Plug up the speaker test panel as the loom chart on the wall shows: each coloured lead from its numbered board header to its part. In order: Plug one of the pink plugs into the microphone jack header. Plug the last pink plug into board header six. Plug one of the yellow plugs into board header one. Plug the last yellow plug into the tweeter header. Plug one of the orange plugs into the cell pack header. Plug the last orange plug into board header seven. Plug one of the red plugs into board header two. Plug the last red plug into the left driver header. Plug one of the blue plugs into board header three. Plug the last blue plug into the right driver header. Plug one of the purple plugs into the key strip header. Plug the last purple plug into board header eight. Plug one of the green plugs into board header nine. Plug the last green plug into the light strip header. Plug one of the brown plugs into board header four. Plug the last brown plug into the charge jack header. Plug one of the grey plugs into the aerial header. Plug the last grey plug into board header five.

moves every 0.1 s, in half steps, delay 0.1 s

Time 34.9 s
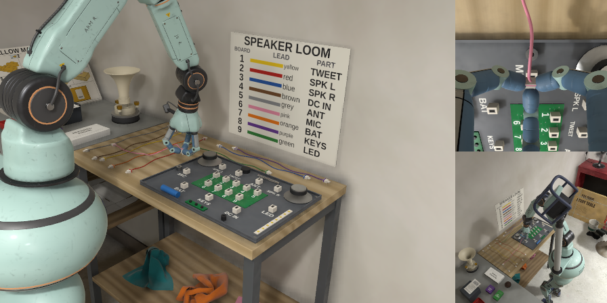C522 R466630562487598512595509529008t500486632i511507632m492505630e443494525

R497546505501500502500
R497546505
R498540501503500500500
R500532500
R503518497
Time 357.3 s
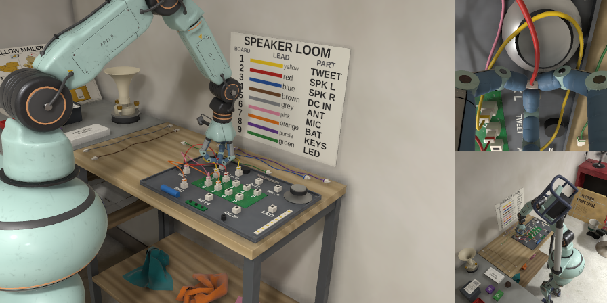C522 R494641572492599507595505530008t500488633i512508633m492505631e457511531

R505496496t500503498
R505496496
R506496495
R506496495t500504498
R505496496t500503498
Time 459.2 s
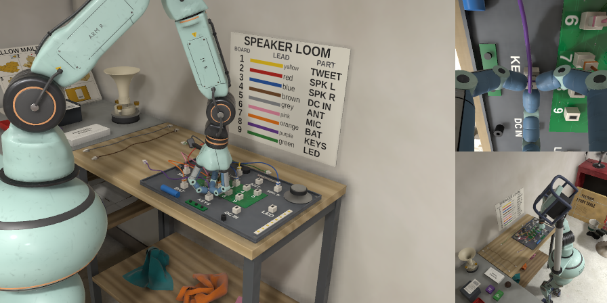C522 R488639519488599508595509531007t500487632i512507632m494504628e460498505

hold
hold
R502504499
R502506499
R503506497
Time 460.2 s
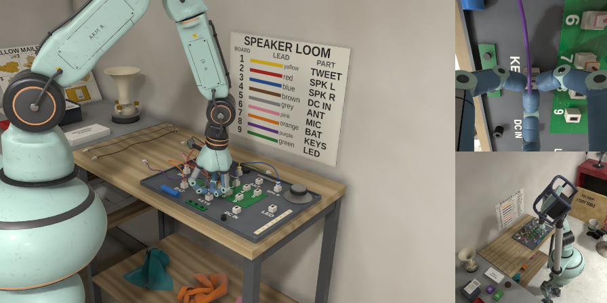C522 R488640519488599508595509531007t500487632i512507632m494503628e461499505

Ri487489489
hold
hold
R503508497
R503510497
R502512499
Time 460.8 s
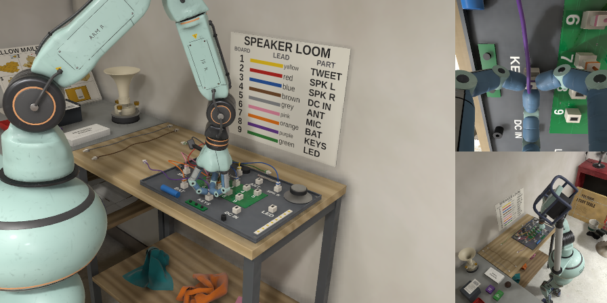C522 R488640519488599508595509531007t500486633i513507632m495503628e461499505

R502512499
hold
R502508499
hold
hold
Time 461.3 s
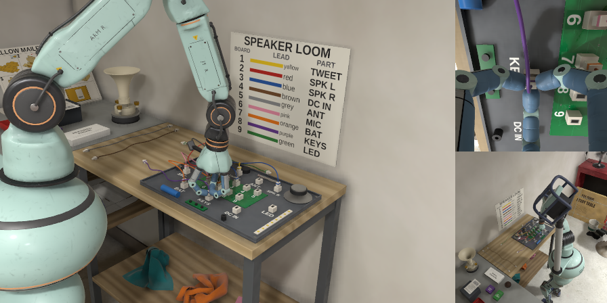C522 R488641519488599508595509531007t500486632i513507632m495503627e462499505

R502506499t500506496i493494495m503498498
R502504499t500500501i499500500m501500500
Rt500498500i502501500m498501500
Rt500496500i504502500m496502500
R500500500t500493500i506503500m491505502
R500492500t500494500i505503501m491505504
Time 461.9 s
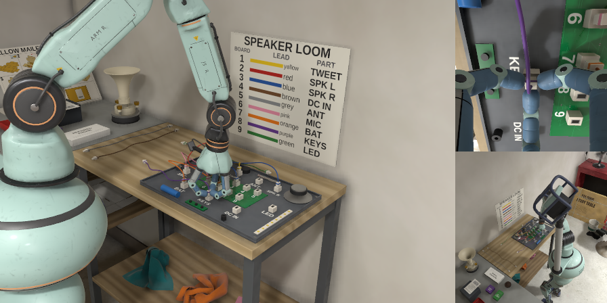C522 R488641519488599508595509531015t500482633i516508632m491505628e462500505

R500482500t500497500i502502501m492505504
R500474500
R500462500500494500500m497502502
R497450503500486500500
R488442513499466498500
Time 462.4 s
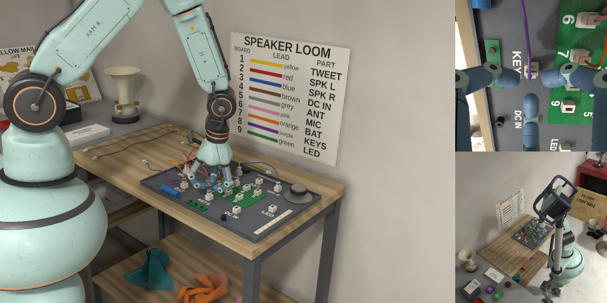C522 R488632519488599507593508535025t500479633i518510633m483510632e456494504

R478440527497448497500
R467448542499436496500
R457464551499434496500
R451478556499432496500
R450488559499430496500
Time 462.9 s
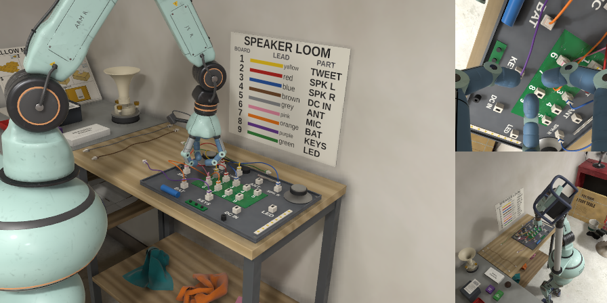C522 R478620530491600500558505581025t500479633i518510633m483510632e442485508

R450494559500432497500
R449496560502430496500
R450496559503432495500
R449498560503432497500
R446498560503432497500
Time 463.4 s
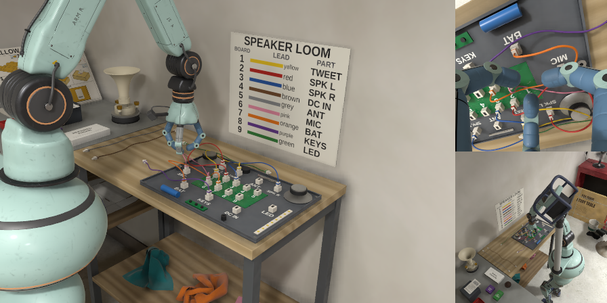C522 R464619546497600497496503600025t500479633i518510633m483510632e433484515

R449498560505432496500
R448498559506432498500
R448498559504432499500
R450502559504432499500
R452508558506432500500
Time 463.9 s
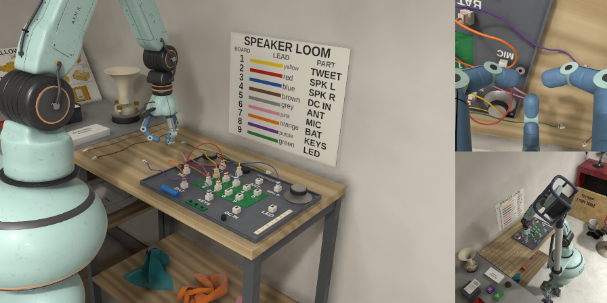C522 R450618562501600500436501577025t500479633i518510633m483510632e425484522

R451516556507432502500
R452524555507432502500
R457536551507432502500
R463548543507432502500
R472558535507436502500
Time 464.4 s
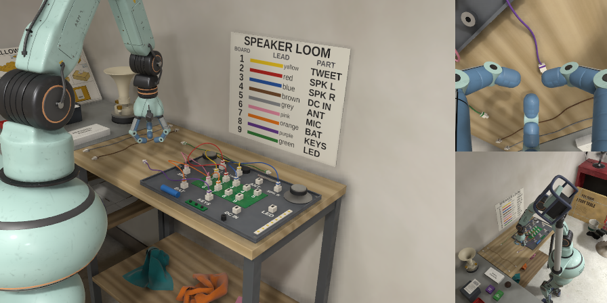C522 R438627577498600505402497521025t500479633i518510633m483510633e424490532

R478564524504446502500
R485558516503466500500
R491544511501484502500
R495524504501494502500
hold
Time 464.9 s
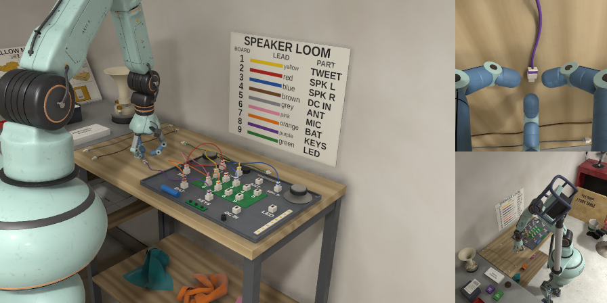C522 R434640581495600506400496493025t500479633i518510633m483510633e426499542

hold
hold
hold
R498506501500504500500
R497516503502512499500
R497524500502514499500
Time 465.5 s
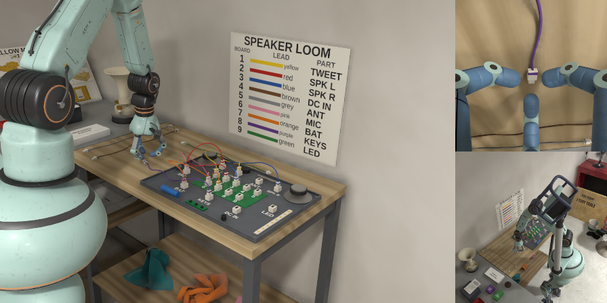C522 R434641581496600506400496495025t500479633i518510633m483510633e426500543

R499526498500508500500
R500520500
R501510502
hold
R500504500
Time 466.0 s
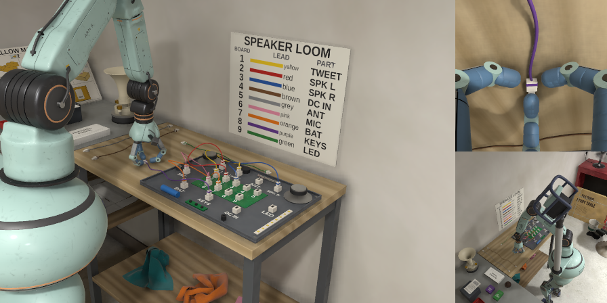C522 R434646581496600507400496501025t500479633i518510633m483510633e427503546

hold
R500502500
R499502498m499500501
hold
R500502500
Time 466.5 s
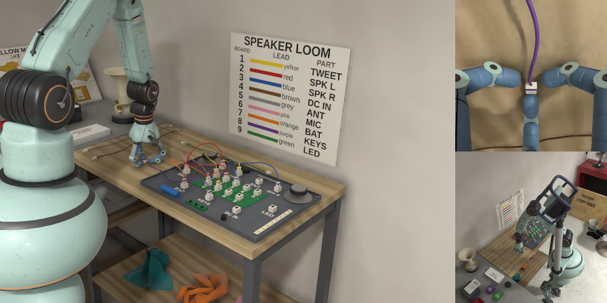C522 R434646581496600507400496501025t500479633i518510633m482510632e427503546

Rm499501501
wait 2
Rt500505500i495497500m504498501
hold
Rt500505500i495497500
Rt500504500i495497500m504498501
Rt500504500i495497500m504498501
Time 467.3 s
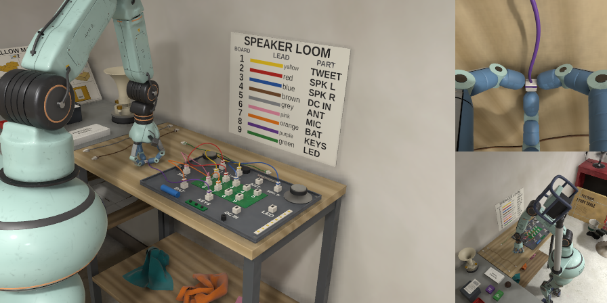C522 R434646581496600507400496501015t500485633i513507633m486508632e427503546

Rt500499500i499500500
Ri500500499m504497500
Rt500503498i495497497m503498498
Rt500508496i490494493m507496495
Rt500512493i486491489m510494492
